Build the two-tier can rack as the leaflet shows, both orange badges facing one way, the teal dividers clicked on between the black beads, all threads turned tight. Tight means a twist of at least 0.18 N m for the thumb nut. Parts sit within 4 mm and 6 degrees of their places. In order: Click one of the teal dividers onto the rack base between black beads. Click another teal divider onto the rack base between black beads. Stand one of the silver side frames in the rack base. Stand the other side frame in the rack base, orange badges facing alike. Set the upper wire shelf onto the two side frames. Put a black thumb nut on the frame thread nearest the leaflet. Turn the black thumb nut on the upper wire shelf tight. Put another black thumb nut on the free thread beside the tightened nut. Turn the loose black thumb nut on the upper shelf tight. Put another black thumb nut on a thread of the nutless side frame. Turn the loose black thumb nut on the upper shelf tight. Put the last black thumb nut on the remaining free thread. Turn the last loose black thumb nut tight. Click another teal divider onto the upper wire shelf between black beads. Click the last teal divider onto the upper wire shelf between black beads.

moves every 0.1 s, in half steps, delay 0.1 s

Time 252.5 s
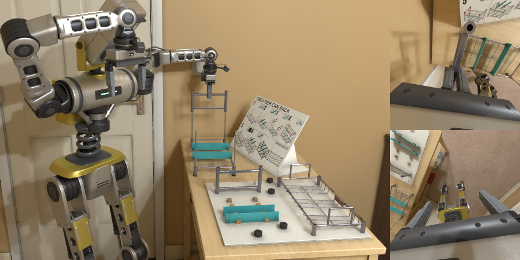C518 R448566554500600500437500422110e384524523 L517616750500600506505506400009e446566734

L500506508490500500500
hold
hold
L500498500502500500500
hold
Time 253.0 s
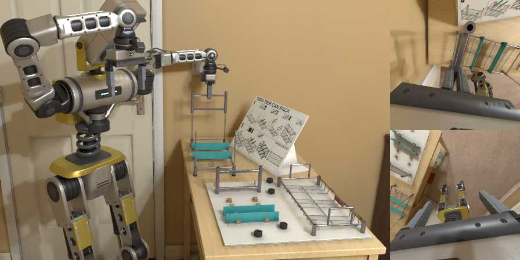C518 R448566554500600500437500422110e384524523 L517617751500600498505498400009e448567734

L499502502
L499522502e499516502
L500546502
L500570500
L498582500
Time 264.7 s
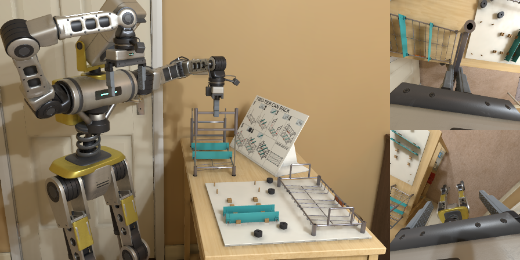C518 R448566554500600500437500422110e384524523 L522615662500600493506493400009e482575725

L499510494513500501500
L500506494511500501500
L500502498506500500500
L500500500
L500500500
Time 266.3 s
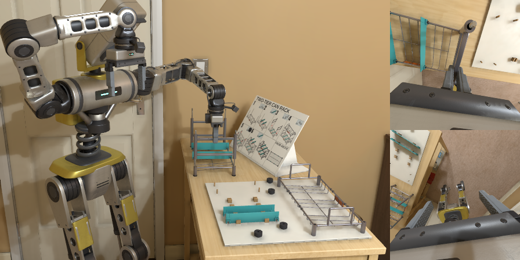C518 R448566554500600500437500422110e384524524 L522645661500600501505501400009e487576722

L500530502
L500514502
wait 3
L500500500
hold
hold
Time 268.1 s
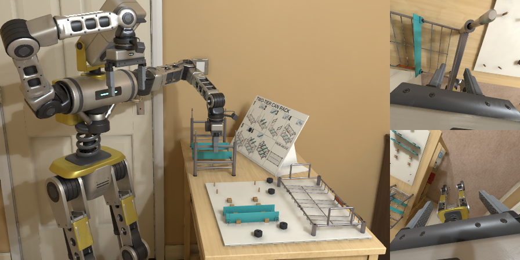C518 R448566554500600500437500422110e384524524 L522652661500600501505501400044e488576721

L500480500
L500458500
L500430500
L500408500
L500394500
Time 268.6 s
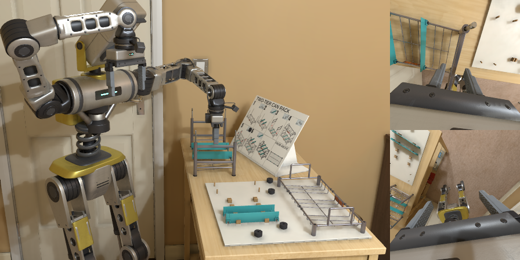C518 R448566554500600500437500422110e384524524 L522640661500600501505501400044e486575722

L500388500502500501500
L500396500
L500412500
L500436500
L500460500
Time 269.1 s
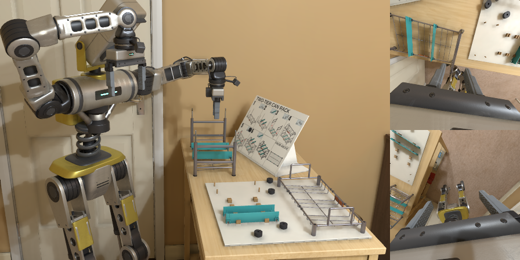C518 R448566554500600500437500422110e384524524 L522613661500600502505502400044e487575721

L500482500
L500494500
hold
hold
B501500499
B507500490
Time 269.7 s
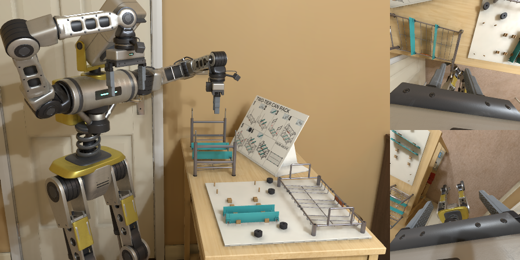C518 R448566554500600500437500422110e384524524 L522609661500600502505502400044e489575720

B517500476
L503502495 B529499460
B539498447
R501502496 B546497438
L500500498500500500500 B549497433
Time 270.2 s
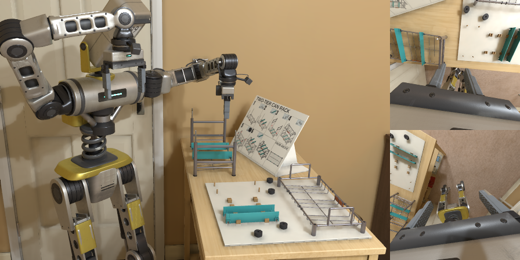C518 R448566541500600500429500430110e381524518 L534609639500600502494502400044e508575702

R498500499 L500500498 B550497431
B548497434
B542498441
B534498451
B525499465
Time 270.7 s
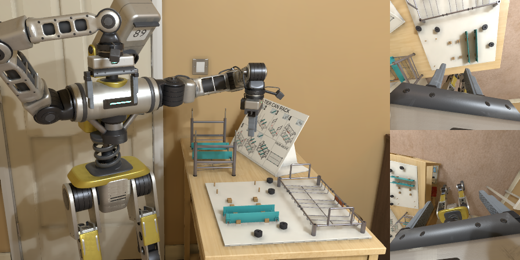C518 R444566513500600500414500449110e373524508 L551610586500600502470502405044e542575654

L499498504 B514499481
hold
R501498504 L500498506
hold
hold
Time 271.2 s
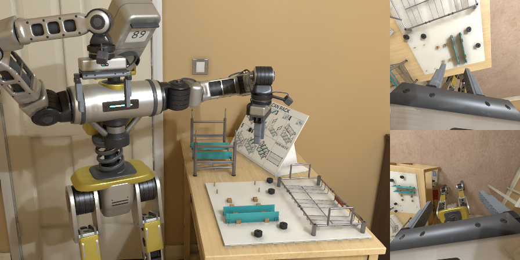C518 R441566506500600500410500455110e370524505 L553609572500600502463502407044e548575640

R501502498
hold
hold
hold
hold
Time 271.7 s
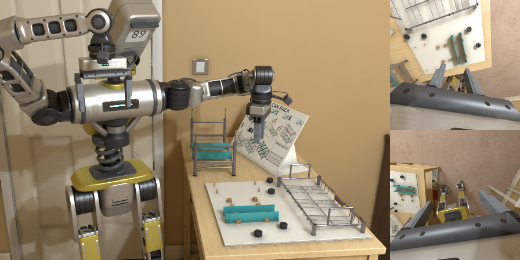C518 R442566506500600500410500455110e371524505 L553609572500600501463502407044e548575640

L509508502500512500540
L522520505500528500540
L536534512500546500540
L547542513500560500540
L551546516500568500540
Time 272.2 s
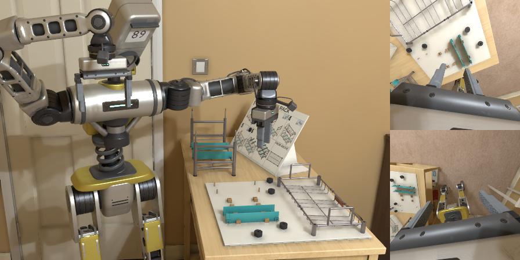C518 R442566506500600500410500455110e371524505 L559615574501600501441501420044e547575642

L553550516500572500533
L553550516500574500500
L555550515500574498500
L556550517500574498500
L555548515500574500500
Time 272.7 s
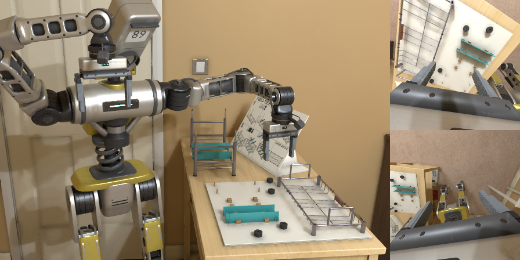C518 R442566506500600500410500455110e371524505 L574628578501600501403502475088e546574644

L555550513498574500500
L553552514498574500500
L553550516500574498500
L554548517500574498500
L554550517500574498500
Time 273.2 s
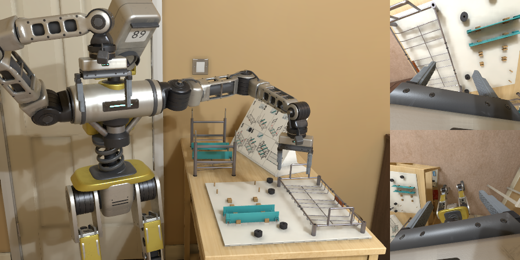C518 R442566506500600500410500455110e371524505 L589642582501600499410501543088e547575641

L555550515500574498500
L555550513500574500500
L553550514500574500500
L549548515500570498500
L545540514500562498500
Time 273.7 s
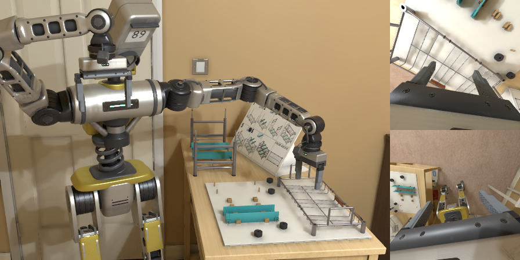C518 R442566506500600500410500455110e371524505 L604656587500600498458502591088e552579634

L535530510500546500500
L522520505500530500500
L509510502501516498500
L502502501
L500500500500500500500
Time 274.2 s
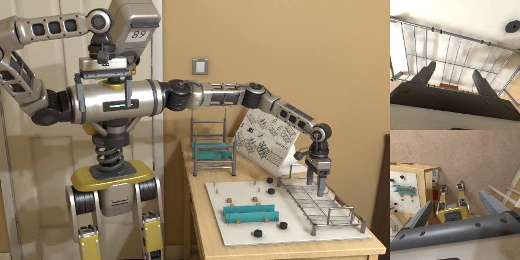C518 R442566506500600500410500455110e371524505 L610662588500600499488501599088e554584628

hold
hold
hold
L500520500502500500500
L500542502504498499500
L500558502
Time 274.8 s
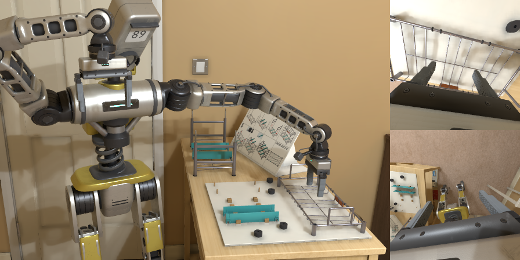C518 R442566506500600500410500455110e371524505 L610664589500600499488501599088e554584627

L502562501e507522471
L502552500e504514474
L502534500e505512480
L500516500e500510494
L498506500e500506500
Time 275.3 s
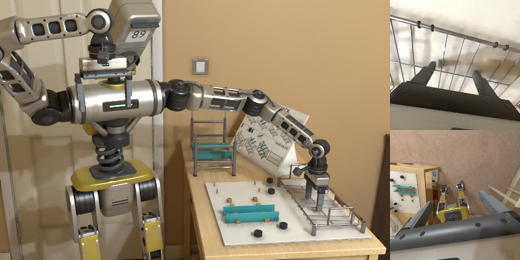C518 R442566506500600500410500455110e371524505 L611678589501600500487500599088e555589621

hold
hold
L502498500500500500460
L500498500500500500460
L500500500500500500460
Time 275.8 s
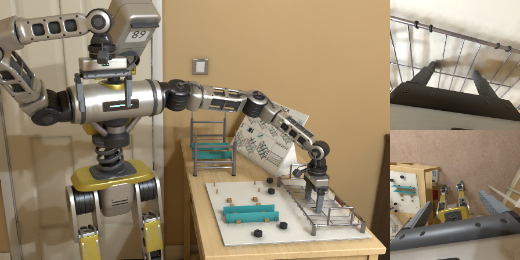C518 R442566506500600500410500455110e371524505 L611679589501600500487500599086e555590621

L500500500500500500460
L500496500500500500490
L500480500500500500490
L500456500500500500490
L500424500
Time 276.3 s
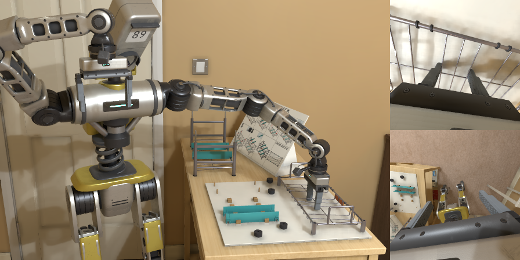C518 R442566506500600500410500455110e371524505 L611676589500600500487500599062e555589621

L500398500
L500384500
L500380500
L500378500
L500378500
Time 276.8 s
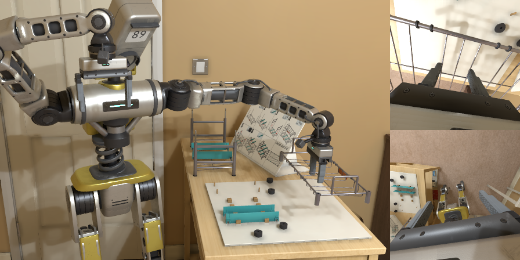C518 R442566506500600500410500455110e371524505 L611647589500600501487499599062e553581630

L500380498
L500384500
L500392500
L500406498
L500430498
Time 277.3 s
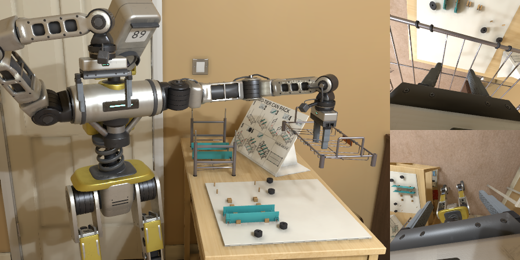C518 R442566506500600500410500455110e371524505 L611616589500600500487500599062e553578630

L500454500
L500476500
hold
hold
hold
hold
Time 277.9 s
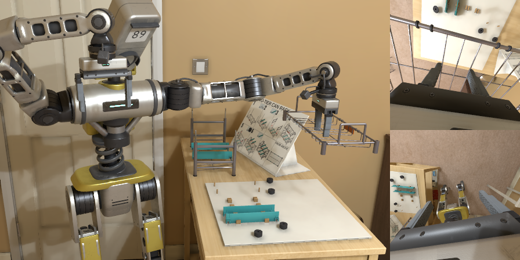C518 R442566506500600500410500455110e371524505 L611608589500600500487500599062e554577627

B499500501
B497500508
B493500520
B488500535
L500496506 B484499548
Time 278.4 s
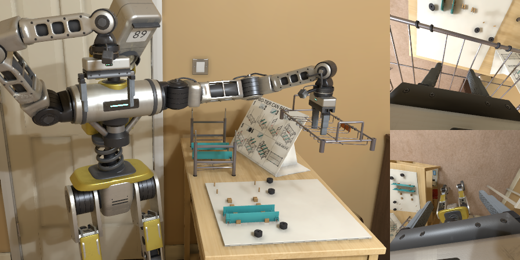C518 R444566508500600500412500452110e372524505 L610608598500600500483500599062e553577632

R501498504 B481499558
L499496502 B478499566
B476498570
L499498502 B475498572
B476498570
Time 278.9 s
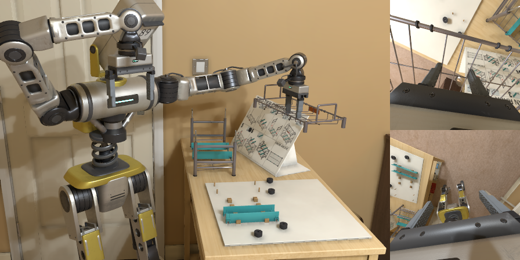C518 R457566524500600500426500432110e387524504 L596608651500600500460500592062e534577668

B479499565
B482499556
B485499546
L501496496 B488500533
B493500519
